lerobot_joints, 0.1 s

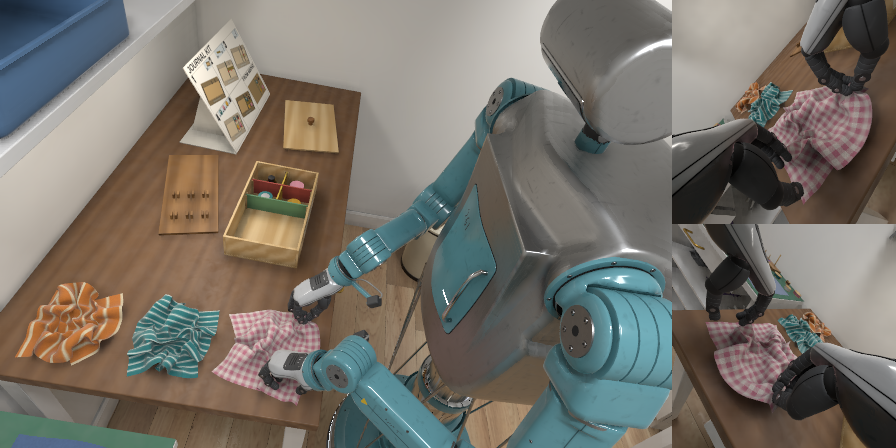R joints 12 12 -51 108 -9 -74 39, 368 -18 50, 0 0 -100, 96 27 0, 0, tips 16 45 122, 22 55 124, 4 53 123. L joints 3 21 -31 113 5 -68 21, 386 134 39, -3 1 -100, -96 28 3, 31, tips 15 -23 124, 21 -70 126, 4 -70 125. Torso joints 401. Base. Camera 377 501 853, -4 -72 -70, -99 -8 14
{"right_j1.pos": 11.8, "right_j2.pos": 11.9, "right_j3.pos": -50.9, "right_j4.pos": 108.1, "right_j5.pos": -8.6, "right_j6.pos": -74.3, "right_j7.pos": 38.6, "right_grip.pos": 0, "right_thumb_x.pos": 15.7, "right_thumb_y.pos": 44.5, "right_thumb_z.pos": 121.7, "right_index_x.pos": 21.9, "right_index_y.pos": 55.0, "right_index_z.pos": 124.1, "right_middle_x.pos": 3.9, "right_middle_y.pos": 52.7, "right_middle_z.pos": 123.0, "left_j1.pos": 3.1, "left_j2.pos": 20.5, "left_j3.pos": -30.8, "left_j4.pos": 112.5, "left_j5.pos": 5.3, "left_j6.pos": -67.5, "left_j7.pos": 21.3, "left_grip.pos": 33, "left_thumb_x.pos": 15.0, "left_thumb_y.pos": -23.4, "left_thumb_z.pos": 124.0, "left_index_x.pos": 21.2, "left_index_y.pos": -69.6, "left_index_z.pos": 125.5, "left_middle_x.pos": 4.2, "left_middle_y.pos": -69.9, "left_middle_z.pos": 125.2, "t1.pos": 400.6, "forward.pos": 0.0, "left.pos": 0.0, "turn_left.pos": 0.0}

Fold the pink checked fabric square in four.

{"right_j1.pos": 11.8, "right_j2.pos": 11.9, "right_j3.pos": -50.9, "right_j4.pos": 108.1, "right_j5.pos": -8.6, "right_j6.pos": -74.3, "right_j7.pos": 38.6, "right_grip.pos": 0, "right_thumb_x.pos": 17.6, "right_thumb_y.pos": 60.9, "right_thumb_z.pos": 113.9, "right_index_x.pos": 20.1, "right_index_y.pos": 41.8, "right_index_z.pos": 118.4, "right_middle_x.pos": 4.3, "right_middle_y.pos": 49.0, "right_middle_z.pos": 121.1, "left_j1.pos": 3.0, "left_j2.pos": 20.5, "left_j3.pos": -30.8, "left_j4.pos": 112.0, "left_j5.pos": 5.2, "left_j6.pos": -67.0, "left_j7.pos": 21.2, "left_grip.pos": 33, "left_thumb_x.pos": 15.2, "left_thumb_y.pos": -23.5, "left_thumb_z.pos": 124.0, "left_index_x.pos": 21.1, "left_index_y.pos": -69.5, "left_index_z.pos": 125.5, "left_middle_x.pos": 4.2, "left_middle_y.pos": -69.7, "left_middle_z.pos": 125.6, "t1.pos": 400.6, "forward.pos": 0.0, "left.pos": 0.0, "turn_left.pos": 0.0}
